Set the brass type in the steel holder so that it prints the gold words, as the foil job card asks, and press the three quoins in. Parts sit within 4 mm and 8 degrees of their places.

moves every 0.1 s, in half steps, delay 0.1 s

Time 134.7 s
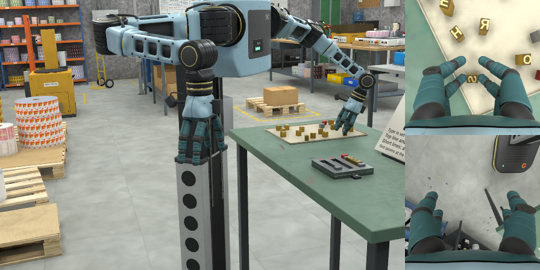C515 R500573502500600500546500589111t519434631i519566631m481566631r481434631e443507552 L645617714458591507516500599018t519517631i519482631m481482631r481518632e610519721

Lt500499500i500501500m500503500r500498499
hold
Lm500503500
hold
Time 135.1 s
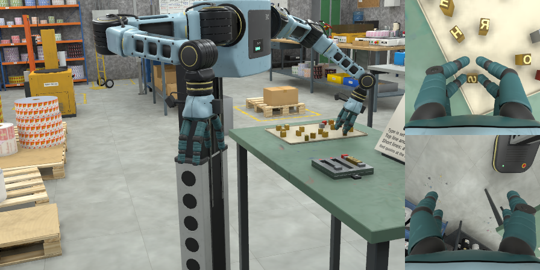C515 R500573502500600500546500589111t519434631i519566631m481566631r481434631e443507552 L645617714458591507516500599011t519514631i519487630m481482631r481517631e610519721

Lt500501500m500504499
Lr500497499
L500498500
L500488500m500504499r500496499
L500474500
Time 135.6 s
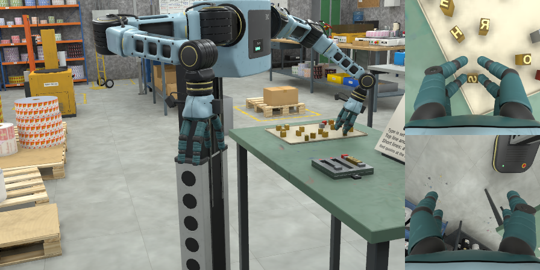C515 R500573502500600500546500589111t519434631i519566631m481566631r481434631e443507552 L645617713458591507516500599015t519516631i519485631m481483632r481517631e610519721

L498456499m500505499
L496444492500496500500r500495499
L481442454498476499500
L465450411498454499500m500505498
